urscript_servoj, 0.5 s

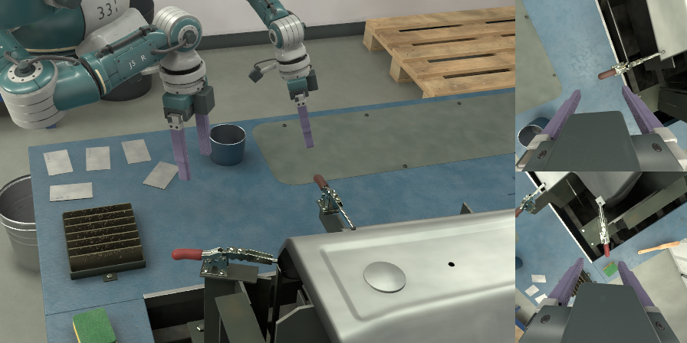R joints 82 31 -74 99 79 -99 59, 376 -108 1183, 12 2 -99, 11 -99 -1, 66. L joints 54 59 -76 89 62 -56 64, 400 306 1008, 30 -1 -95, 47 -87 16, 80. Torso joints 764. Camera 904 -950 1909, -35 72 -60, 88 47 5
servoj([1.4336, 0.5366, -1.2859, 1.7202, 1.3791, -1.7288, 1.0255]) # right
rq_move(45) # right
servoj([0.9348, 1.0331, -1.3350, 1.5458, 1.0813, -0.9836, 1.1218]) # left
rq_move(1) # left
set_torso([0.764])

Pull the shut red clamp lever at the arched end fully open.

servoj([1.1205, 0.8211, -1.4325, 2.0595, 0.9555, -1.3384, 0.9475]) # right
rq_move(112) # right
servoj([0.9377, 1.0364, -1.3339, 1.5523, 1.0817, -0.9885, 1.1240]) # left
set_torso([0.762])
